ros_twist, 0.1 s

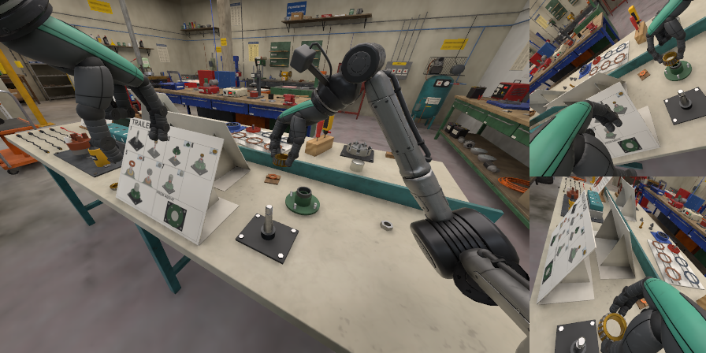R 519 -110 251, -11 26 -96, 94 34 -2, 37, tips 15 15 125, 23 66 126, 6 69 125, -10 43 56, -22 41 51. L 419 132 333, 0 1 -100, -94 35 0, 63, tips 15 -8 124, 24 -86 125, 6 -86 125, -10 -40 66, -22 -39 60. Base. Camera 152 -13 430, 83 -13 -53, -14 -99 2

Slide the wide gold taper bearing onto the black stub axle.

right_twist: {linear: {x: 0.000, y: 0.000, z: 0.000}, angular: {x: 0.00, y: 0.00, z: 0.00}}
right_gripper: {position: 0.023}
right_thumb: {thumb_x: 0.000, thumb_y: 0.000, thumb_z: 0.000}
right_index: {index_x: 0.000, index_y: 0.000, index_z: 0.000}
right_middle: {middle_x: 0.000, middle_y: 0.000, middle_z: 0.000}
right_ring: {ring_x: 0.000, ring_y: 0.000, ring_z: 0.000}
right_little: {little_x: 0.000, little_y: 0.000, little_z: 0.000}
left_twist: {linear: {x: 0.000, y: 0.000, z: 0.000}, angular: {x: 0.00, y: 0.00, z: 0.00}}
left_gripper: {position: 0.063}
left_thumb: {thumb_x: 0.000, thumb_y: 0.000, thumb_z: 0.000}
left_index: {index_x: 0.000, index_y: 0.000, index_z: 0.000}
left_middle: {middle_x: 0.000, middle_y: 0.000, middle_z: 0.000}
left_ring: {ring_x: 0.000, ring_y: 0.000, ring_z: 0.000}
left_little: {little_x: 0.000, little_y: 0.000, little_z: 0.000}
cmd_vel: {linear: {x: 0.134, y: 0.103}, angular: {z: -0.16}}
